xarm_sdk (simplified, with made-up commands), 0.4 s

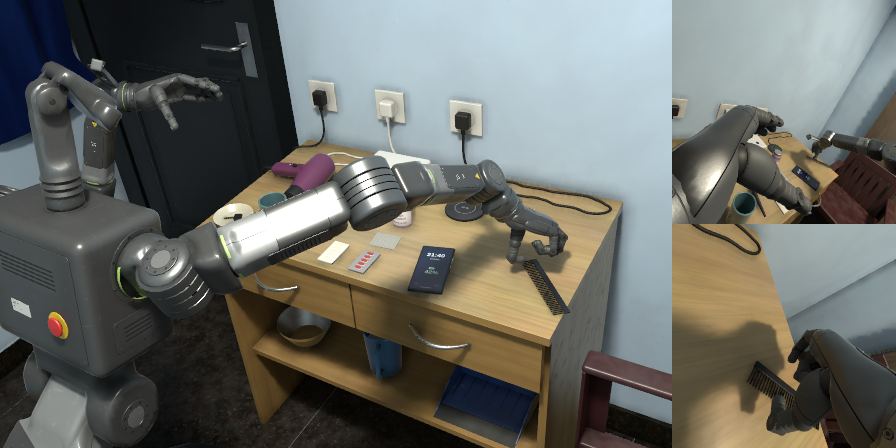R 634 -603 26, -14 -14 -98, 66 -75 1, 30, tips 16 16 107, 16 78 107, 6 43 74, -10 40 66, -22 39 60. L 454 71 346, -15 -93 -34, -92 26 -30, 96, tips 15 12 123, 21 -106 124, 4 -106 125, -13 -107 122, -28 -104 102. Camera -454 -960 915, 65 51 -56, 54 -83 -12
right.set_servo_cartesian([634.3, -602.7, 25.9, 179.3, 11.6, 40.9])
right.set_gripper_position(265)
right.move_thumb(15.5, 15.8, 107.4)
right.move_index(16.0, 78.1, 107.2)
right.move_middle(6.1, 43.4, 74.5)
right.move_ring(-10.1, 40.2, 66.2)
right.move_little(-21.5, 38.9, 59.9)
left.set_servo_cartesian([453.6, 71.2, 346.3, -138.9, -62.9, -143.7])
left.set_gripper_position(850)
left.move_thumb(15.0, 11.9, 123.1)
left.move_index(21.1, -105.6, 124.2)
left.move_middle(4.0, -106.2, 125.3)
left.move_ring(-12.6, -106.9, 121.5)
left.move_little(-28.2, -104.4, 102.2)

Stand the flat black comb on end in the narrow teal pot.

right.set_servo_cartesian([633.0, -602.7, 22.1, 179.2, 11.8, 40.9])
right.move_thumb(15.6, 15.8, 107.3)
right.move_index(15.2, 78.1, 107.7)
right.move_middle(6.1, 43.4, 74.6)
right.move_ring(-10.1, 39.8, 65.5)
right.move_little(-21.3, 38.9, 59.9)
left.set_servo_cartesian([453.5, 71.3, 346.3, -138.7, -62.9, -143.8])
